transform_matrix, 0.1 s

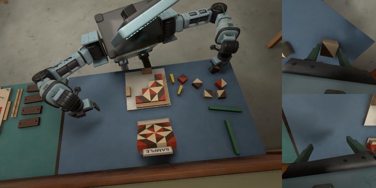R 457 -381 171, -1 0 -100, 0 100 0, 110. L 398 478 36, 0 -1 -100, -7 100 -1, 56. Base. Camera 784 -107 937, -39 5 -92, 32 94 -9
right matrix: -1.000 0.001 -0.014 0.457 0.001 1.000 0.000 -0.381 0.014 0.000 -1.000 0.171; gripper: 0.110
left matrix: -0.997 -0.075 0.005 0.398 -0.075 0.997 -0.005 0.478 -0.004 -0.006 -1.000 0.036; gripper: 0.056
base: 0.000 0.000 0.000

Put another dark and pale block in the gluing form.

right matrix: -1.000 0.001 -0.014 0.457 0.001 1.000 -0.001 -0.381 0.014 -0.001 -1.000 0.171
left matrix: -0.997 -0.075 0.005 0.398 -0.075 0.997 -0.004 0.478 -0.005 -0.005 -1.000 0.036; gripper: 0.016
